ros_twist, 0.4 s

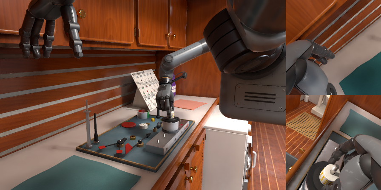R 389 -202 128, -22 -2 -98, -6 100 -1, 26, tips 16 17 124, 26 75 124, 6 43 71, -13 41 63. L 428 335 397, 0 0 -100, -100 0 0, 96, tips 17 13 122, 29 -106 123, 6 -107 125, -18 -107 121. Base. Camera 48 630 390, 49 -85 -20, -87 -50 -1

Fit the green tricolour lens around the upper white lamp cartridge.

right_twist: {linear: {x: 0.015, y: -0.008, z: 0.043}, angular: {x: 0.00, y: 0.00, z: -0.04}}
right_gripper: {position: 0.039}
right_thumb: {thumb_x: 0.001, thumb_y: -0.027, thumb_z: 0.000}
right_index: {index_x: 0.004, index_y: 0.029, index_z: 0.001}
right_middle: {middle_x: 0.000, middle_y: 0.000, middle_z: 0.005}
right_ring: {ring_x: 0.000, ring_y: -0.001, ring_z: 0.003}
left_twist: {linear: {x: 0.000, y: 0.000, z: 0.000}, angular: {x: 0.00, y: 0.00, z: 0.00}}
left_gripper: {position: 0.096}
left_thumb: {thumb_x: 0.000, thumb_y: 0.000, thumb_z: 0.000}
left_index: {index_x: 0.000, index_y: 0.000, index_z: 0.000}
left_middle: {middle_x: 0.000, middle_y: 0.000, middle_z: 0.000}
left_ring: {ring_x: 0.000, ring_y: 0.000, ring_z: 0.000}
cmd_vel: {linear: {x: 0.000, y: 0.000}, angular: {z: 0.000}}
